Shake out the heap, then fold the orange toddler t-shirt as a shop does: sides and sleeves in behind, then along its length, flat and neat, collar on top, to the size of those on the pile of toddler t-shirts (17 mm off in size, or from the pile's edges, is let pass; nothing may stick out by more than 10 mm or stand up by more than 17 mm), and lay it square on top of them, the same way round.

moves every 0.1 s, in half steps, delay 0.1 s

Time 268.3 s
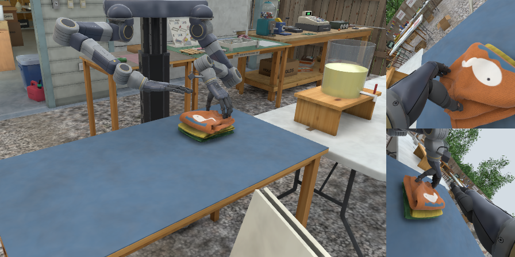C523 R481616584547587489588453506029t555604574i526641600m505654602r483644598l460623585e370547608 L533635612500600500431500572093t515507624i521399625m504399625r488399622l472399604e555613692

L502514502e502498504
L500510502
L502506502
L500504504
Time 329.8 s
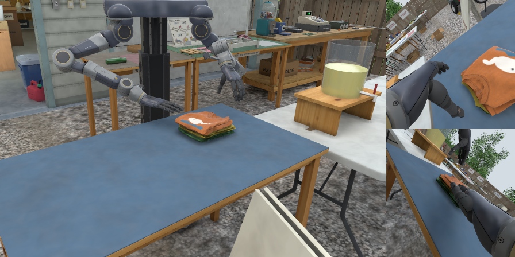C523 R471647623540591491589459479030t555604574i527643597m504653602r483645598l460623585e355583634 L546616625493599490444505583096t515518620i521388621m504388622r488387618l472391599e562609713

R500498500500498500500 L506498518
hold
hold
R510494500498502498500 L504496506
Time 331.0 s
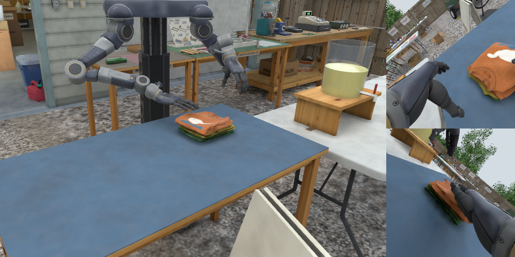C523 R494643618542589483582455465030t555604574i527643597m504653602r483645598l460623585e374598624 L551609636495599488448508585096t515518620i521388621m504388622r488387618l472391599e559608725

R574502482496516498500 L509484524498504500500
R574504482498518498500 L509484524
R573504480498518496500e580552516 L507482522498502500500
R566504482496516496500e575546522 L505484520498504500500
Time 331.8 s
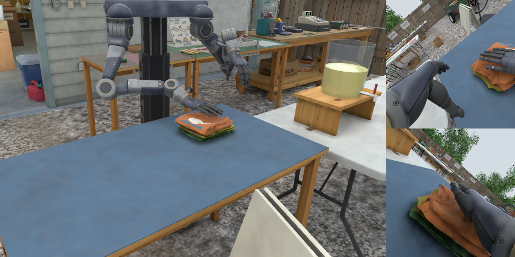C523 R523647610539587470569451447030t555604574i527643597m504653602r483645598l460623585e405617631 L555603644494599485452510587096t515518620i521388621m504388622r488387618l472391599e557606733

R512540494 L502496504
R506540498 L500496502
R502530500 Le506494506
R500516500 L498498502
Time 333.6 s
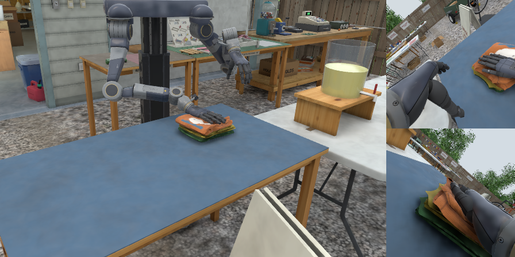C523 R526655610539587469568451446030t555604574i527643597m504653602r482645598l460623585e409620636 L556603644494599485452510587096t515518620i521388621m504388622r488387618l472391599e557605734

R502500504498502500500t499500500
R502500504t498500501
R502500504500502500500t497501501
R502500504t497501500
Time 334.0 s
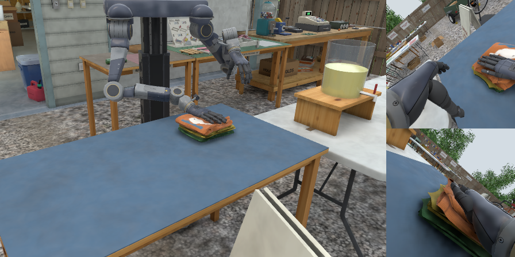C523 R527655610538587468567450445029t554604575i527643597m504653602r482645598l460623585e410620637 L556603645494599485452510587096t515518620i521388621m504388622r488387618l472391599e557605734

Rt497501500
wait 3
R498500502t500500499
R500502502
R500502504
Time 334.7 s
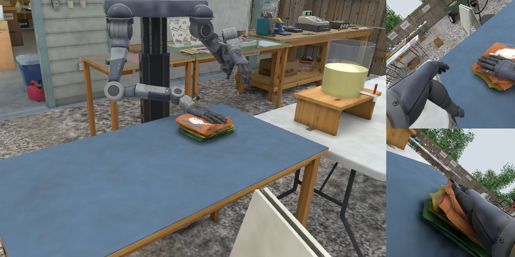C523 R527655611538587469567450445028t551605574i527643597m504653602r482645598l460623585e410620637 L556603645494599485452510587096t515518620i521388621m504388622r488387618l472391599e557605734

R498502504t499501500
R498502502500500502500
R500502502
R502502504t501499500
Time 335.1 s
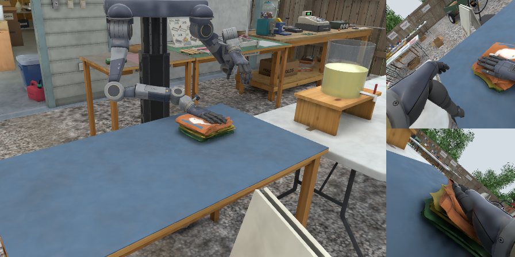C523 R527655611538587469568451445028t550606574i527643597m504653602r482645598l460623585e411620637 L556603645494599485452510587096t515518620i521388621m504388622r488387618l472391599e557605734

R504502506500502500500r500500499
R506500506t502499500
R508500508t500500501
R508502508t499501500i500500499
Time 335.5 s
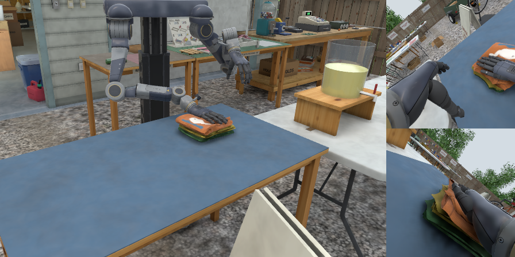C523 R528655612537587469567451444028t551605574i526643597m504653602r482645597l460623585e412620637 L556603644494599485452510587096t515518620i521388621m504388622r488387618l472391599e557605734

R506502508t499500500r500500501
Rt501500500
R500500504i501500500
R500500502
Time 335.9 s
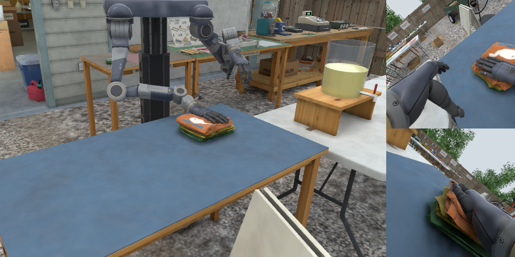C523 R529655613538587469567451444028t551605574i526644596m504653602r482645597l460623585e413620637 L556603644494599485452510587096t515518620i521388621m504388622r488387618l472391599e557605734

hold
Rt500499500
Rt501499500i500500501
hold
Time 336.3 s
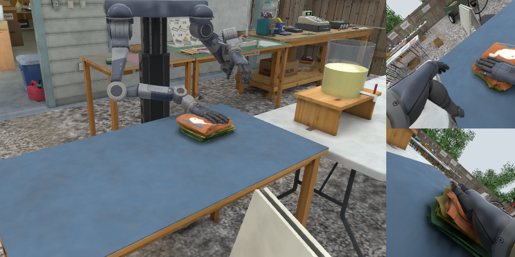C523 R529655613538587469567451444029t552605574i527644596m504653602r482645597l460623585e413620637 L556603645494599485452510587096t515518620i521388621m504388622r488387618l472391599e557605734

hold
Rt500500499
Rt499501500
Rt498501500
R498496502
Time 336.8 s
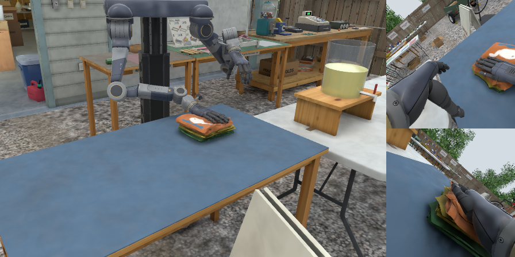C523 R529655613537587469567451444028t551605574i527644597m504653602r482645597l460623585e413620637 L556603645494599485452510587096t515518620i521388621m504388622r488387618l472391599e557605734

R498484502t500499500i500499500e502496490
R498470500t501499500e502494486
R498458500t503499500e500494486
R490458502t504499500e492494488
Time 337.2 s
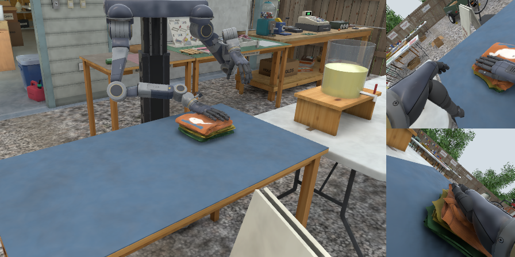C523 R529650613537587469567451444029t552605574i527643597m504653602r482645598l460623585e414619634 L556603644494599485452510587096t515518620i521388621m504388622r488387618l472391599e558605734

R472466503502496500500
R454474501502492502500
R438482502502492502500t501500500
R430488502502492502500t501500500e428486496
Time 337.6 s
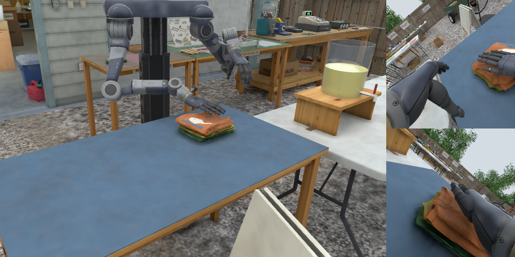C523 R520644614538588471570453447029t555604574i527643597m504653602r482645598l460623585e404618635 L556603645494599485452510587096t515518620i521388621m504388622r488387618l472391599e558605734

R434494504502492502500e430476486
R438500504502492502500e436470482
R440502504502492502500
R440506504502494504500
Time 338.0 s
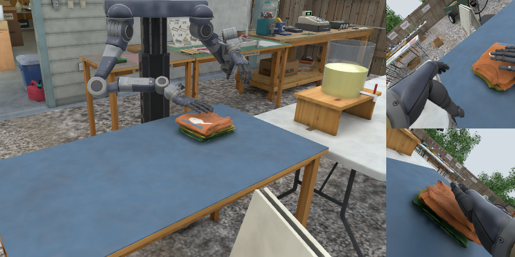C523 R507644614539589475574454451029t555604574i527643597m504653602r482645598l460623585e389612632 L556603644494599485452510587096t515518620i521388621m504388622r488387618l472391599e557605734

R444510505502494504500
R452510505500494502500
R464508505500496500500
R478506503502496502500
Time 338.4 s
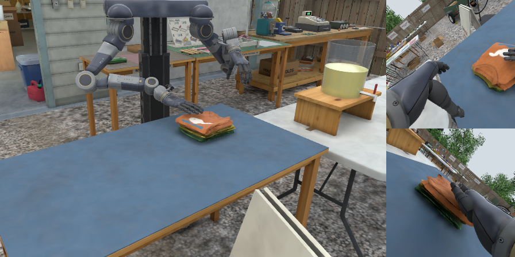C523 R496646615538589476576455453029t555604574i527643597m504653602r482645598l460623585e378607632 L556603644494599485452510587096t515518620i521388621m504388622r488387618l472391599e558605734

R490502502
R496500500500500500500
hold
hold
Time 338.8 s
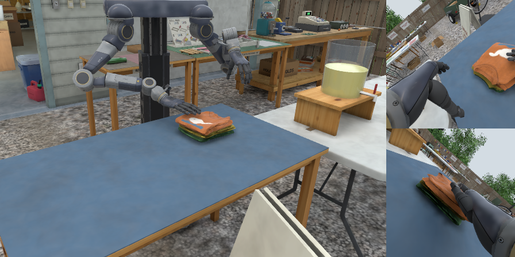C523 R495646615538590477577456454029t555604574i527643597m504653602r482645598l460623585e377606632 L556603644494599485452510587096t515518620i521388621m504388622r488387618l472391599e558605734

R496502502
R494504502498500498500
R490508502498500496500
R486510502498502496500
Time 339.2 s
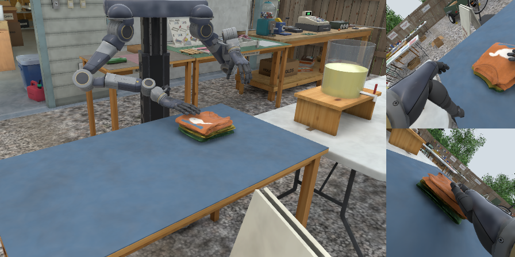C523 R494647615539589476576454454029t555604574i527643597m504653602r482645598l460623585e375606634 L556603644494599485452510587096t515518620i521388621m504388622r488387618l472391599e558605734

R486512502498502496500
R488514502496502496500
R490514502496500496500
R492514502498500496500
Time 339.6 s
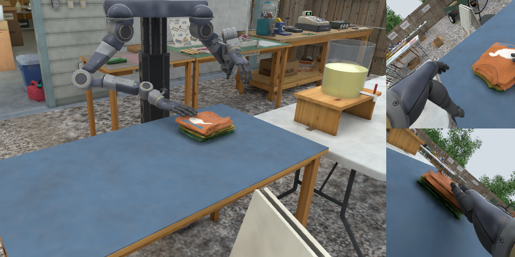C523 R491650615542587474574451454029t555604574i527643597m504653602r482645598l460623585e372608641 L556603645494599485452510587096t515518620i521388621m504388622r488387618l472391599e558605734

R496514502498500496500
R498516502
R498516502
R498514502
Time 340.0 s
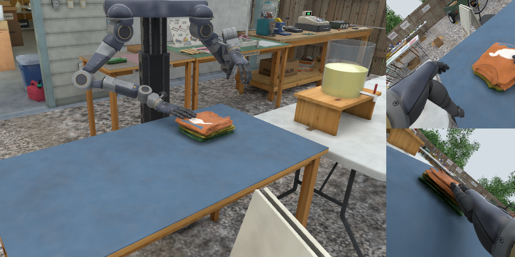C523 R491654615543586473573449455029t555604574i527643597m504653602r482645598l460623585e372610645 L556603644494599485452510587096t515518620i521388621m504388622r488387618l472391599e558605734

R500514502
R500514502
R498512500
R498508500500502500500i500500501
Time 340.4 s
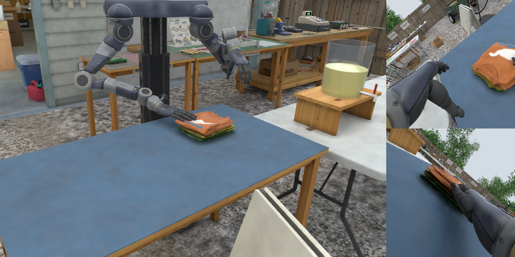C523 R491656615544586473573449455030t555604574i527644596m504654601r482646597l460623585e373611648 L556603645494599485452510587096t515518620i521388621m504388622r488387618l472391599e558605734

Rr500499501
Rr500498501
R498504500i500498502
Ri500498502m500499501
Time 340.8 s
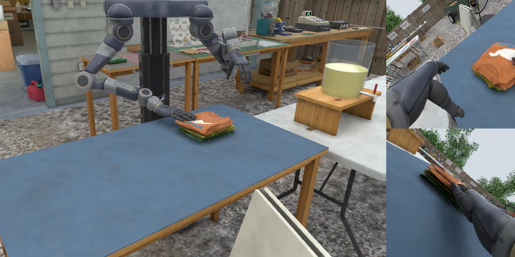C523 R491657615544586472573448455030t555604574i527644596m504654601r482645596l460623585e373612649 L556603644494599485452510587096t515518620i521388621m504388622r488387618l472391599e558605734

Ri500498502l501499500
Rr500498502
Ri500498503m501499501
R498506502l500499501
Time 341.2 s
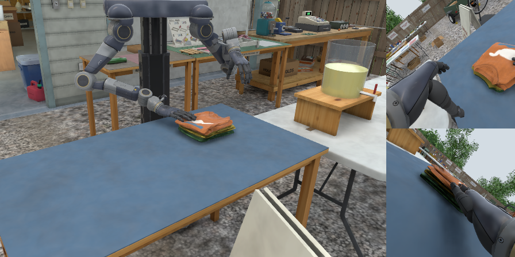C523 R491657615544586472573448455030t555604574i527644596m504653602r482645597l461623584e373612649 L556603644494599485452510587096t515518620i521388621m504388622r488387618l472391599e558605734

R498508502r500499502
R496510500r500498503l500499502
Ri500497503m500499502r500498503
R498508500502500502500
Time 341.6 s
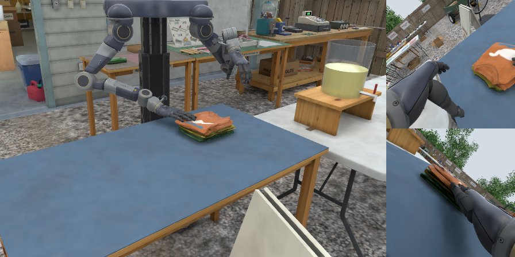C523 R491657615544585472572448455030t555604574i527644596m505654601r482645597l460623585e373612650 L556603645494599485452510587096t515518620i521388621m504388622r488387618l472391599e558605734

Rr500498503
hold
Ri499497504
Rr500497503
Ri499496504
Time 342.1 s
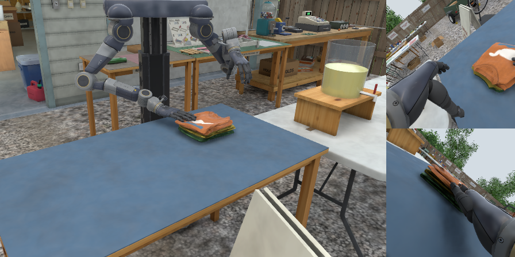C523 R491657615544585472572447455030t555604574i527644596m504654602r482645597l460623585e373612650 L556603645494599485452510587096t515518620i521388621m504388622r488387618l472391599e558605734

hold
Rm500498502
R496510502
hold
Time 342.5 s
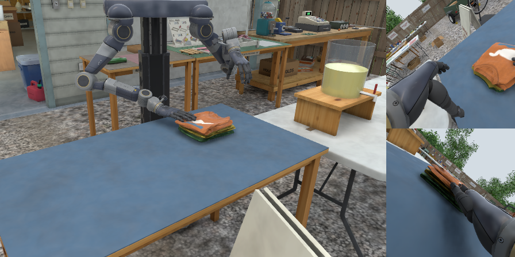C523 R491657615545585472572447455029t555604574i527643596m504653602r482645597l460623585e373612650 L556603645494599485452510587096t515518620i521388621m504388622r488387618l472391599e558605734

Rl499499502
Ri500496504
hold
hold
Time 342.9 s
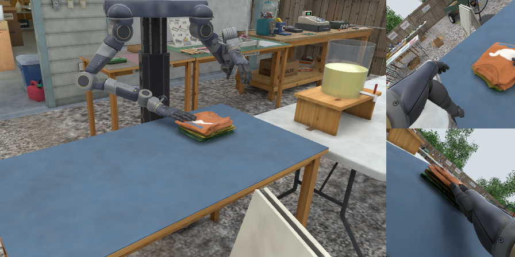C523 R491657615545585472572447455030t555604574i527643596m504653602r482645597l460623585e373612650 L556603645494599485452510587096t515518620i521388621m504388622r488387618l472391599e558605734

R498496500l500499501
R496482500i500497505
R494466500l500499500
R492452496m500500499l501499500
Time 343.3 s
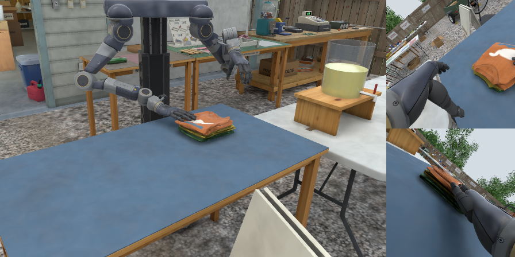C523 R491654615544586472573448455028t555604574i527642599m504652603r482643599l460621588e372610646 L556603644494599485452510587096t515518620i521388621m504388622r488387618l472391599e558605734

R484450488502498502500i500501498m500501499r500501499l501499500
R473454479i500504495m500502498r500502498l500503496
R463460471500498502500m500501499
R459468467500496502500i500503496
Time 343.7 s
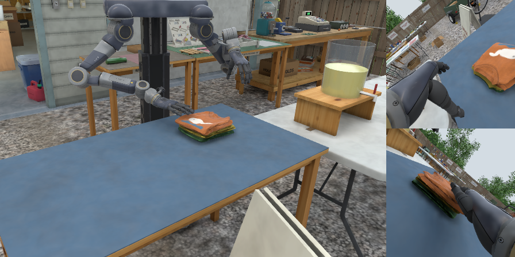C523 R487644612543587474574450455029t555604574i526641600m504653602r482644598l461619590e366601637 L556603644494599485452510587096t515518620i521388621m504388622r488387618l472391599e558605734

R459472467502496502500i500502497
R459474467502496502500i500501498
R457478465
R455482465500496500500
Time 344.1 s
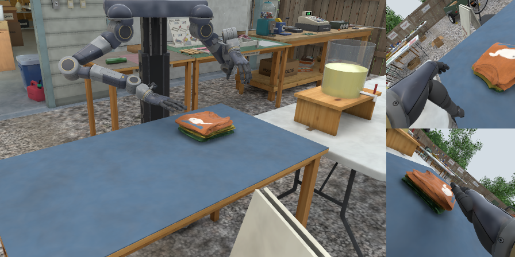C523 R477638604542587476576452457028t555604574i526641600m504653602r482645598l461620589e359588633 L556603644494599485452510587096t515518620i521388621m504388622r488387618l472391599e558605734

R457486467
R459490469502498502500
R469494475502498502500
R480496483
